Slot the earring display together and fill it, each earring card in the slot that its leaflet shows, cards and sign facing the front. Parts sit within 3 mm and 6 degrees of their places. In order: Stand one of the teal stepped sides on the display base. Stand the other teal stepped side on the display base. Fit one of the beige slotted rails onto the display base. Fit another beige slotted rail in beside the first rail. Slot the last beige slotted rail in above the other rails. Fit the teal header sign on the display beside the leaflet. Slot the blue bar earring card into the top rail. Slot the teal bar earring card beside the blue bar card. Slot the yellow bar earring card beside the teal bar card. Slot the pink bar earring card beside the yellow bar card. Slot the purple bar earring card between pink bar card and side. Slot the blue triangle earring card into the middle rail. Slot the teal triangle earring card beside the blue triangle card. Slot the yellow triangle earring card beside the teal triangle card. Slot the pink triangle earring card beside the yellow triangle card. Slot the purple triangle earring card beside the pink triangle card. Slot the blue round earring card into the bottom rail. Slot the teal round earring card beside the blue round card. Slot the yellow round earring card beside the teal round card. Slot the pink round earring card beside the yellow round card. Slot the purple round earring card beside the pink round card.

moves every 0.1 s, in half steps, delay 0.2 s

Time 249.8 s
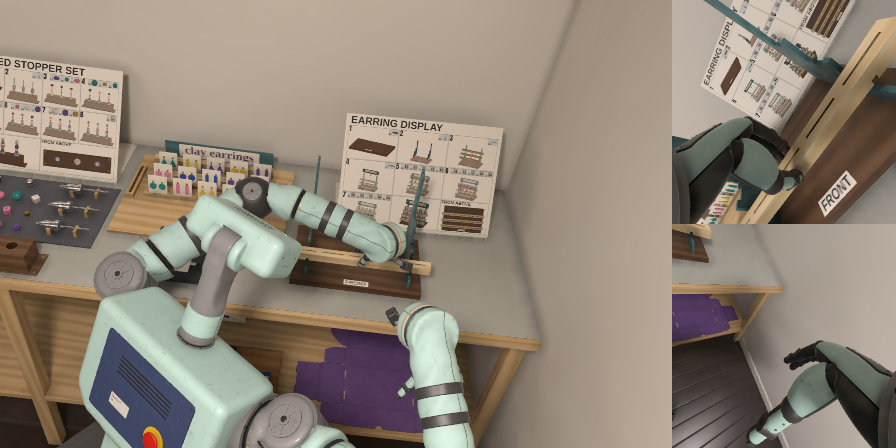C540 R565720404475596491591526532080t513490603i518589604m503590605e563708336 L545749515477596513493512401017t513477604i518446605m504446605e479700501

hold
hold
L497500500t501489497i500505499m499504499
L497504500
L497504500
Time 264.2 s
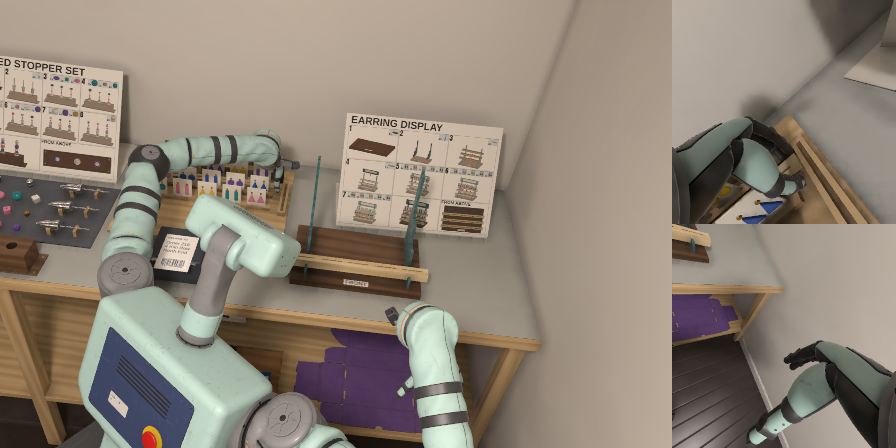C540 R565720404475596491591526532080t513490603i518589604m503590605e563708336 L490760592512599495495495400029t513482604i518440605m504439605e418709534

hold
hold
hold
Lt500495500i500505500m500504500
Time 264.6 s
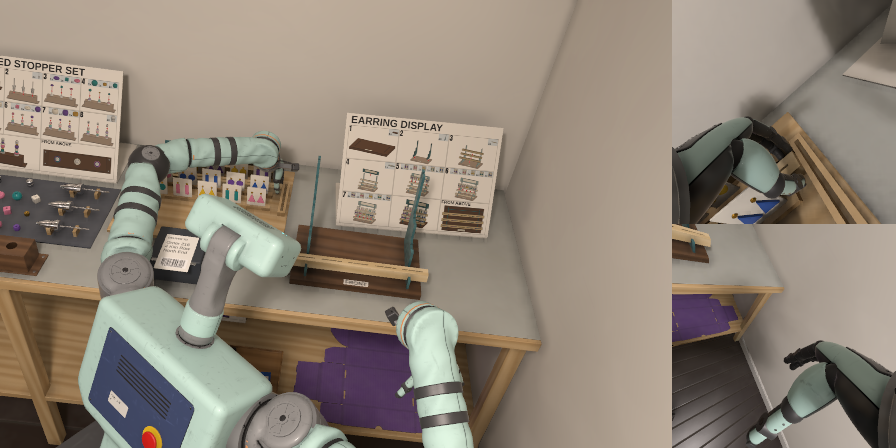C540 R565720404475596491591526532080t513490603i518589604m503590605e563708336 L490761592512599495495495400029t513482604i518440605m504439605e418710534

hold
Lt500495500i500505500m500504500
Lt500496500i500505500m500504500
Lt500501500i500506500m500504500
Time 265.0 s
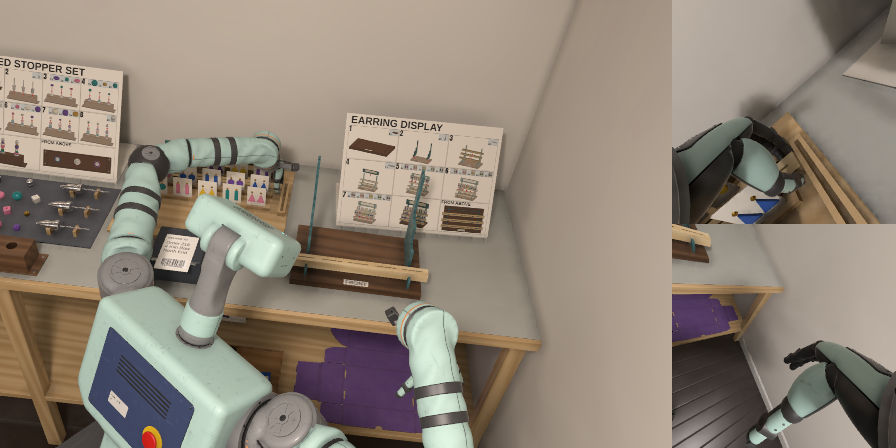C540 R565720404475596491591526532080t513490603i518589604m503590605e563708336 L490761592512599495495495400022t513478604i518444605m504442605e418710534

Li499500500m500504500
Lt500497499i499503499m500499500
Lt500491498i499504498m500500499
Lt501487497i500507498m500501499
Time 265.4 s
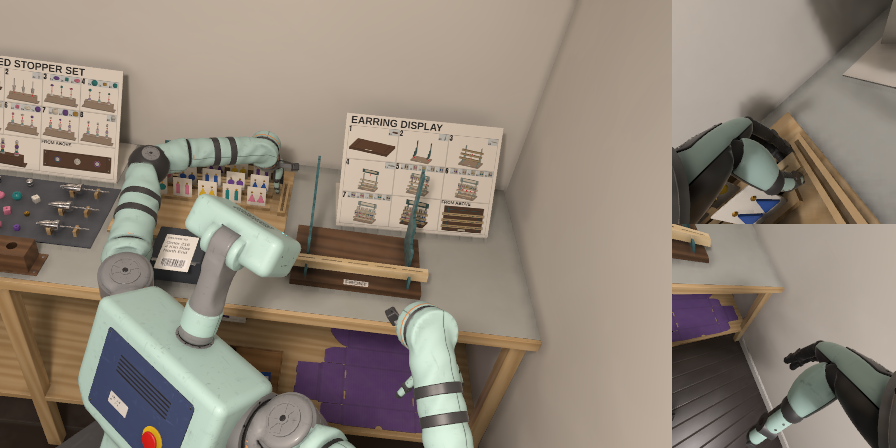C540 R565720404475596491591526532080t513490603i518589604m503590605e563708336 L490761592512599495495495400020t513479605i518446606m504446605e418710534

Lt501487497i500508498m500503499
Lt501489497
hold
L499488499
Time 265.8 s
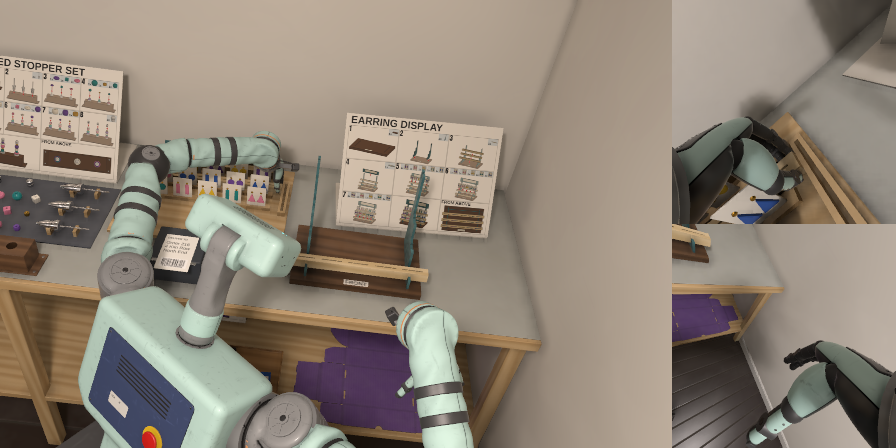C540 R565720404475596491591526532080t513490603i518589604m503590605e563708336 L490761592512599495495495400017t513476604i518446606m504445605e418710534

L501474499
L514470497500500497500
L533474496499500493500
L550480496497500492500
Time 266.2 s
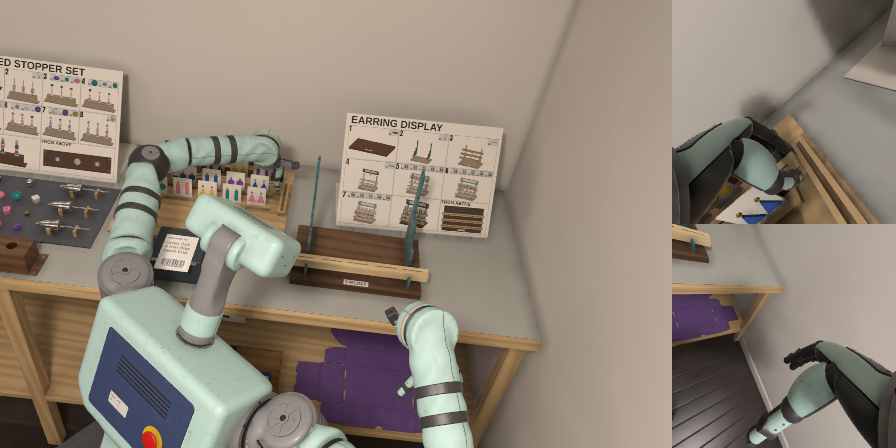C540 R565720404475597491591526532080t513490603i518589604m503590605e563708336 L491758592512599495495495400017t512476604i518446606m504445605e419709534

L562488494499502490500t502492498m500505498
L568492494499502487500t500497500m500502500
L566494496499500487500t500498500i500502500
L565494497499500487500t499504503i500500502m500502502
